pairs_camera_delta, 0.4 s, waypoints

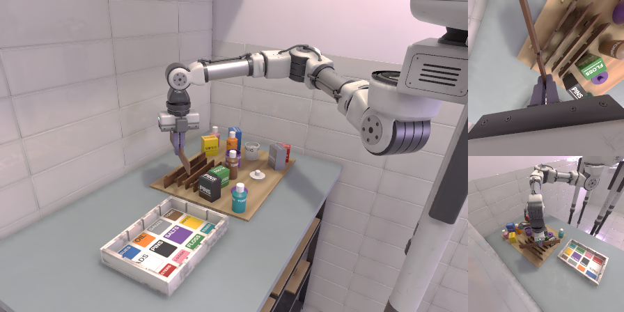R -167 -18 986, -6 90 44, 93 -11 36, 4. Base. Camera 562, 6 -90 -44

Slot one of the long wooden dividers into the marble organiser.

position x=+10 y=+24 z=-54 rotation rx=+1.5 ry=-23.1 rz=-11.6 grip=-4 | base forward=+0 left=+0 turn_left=+0.0
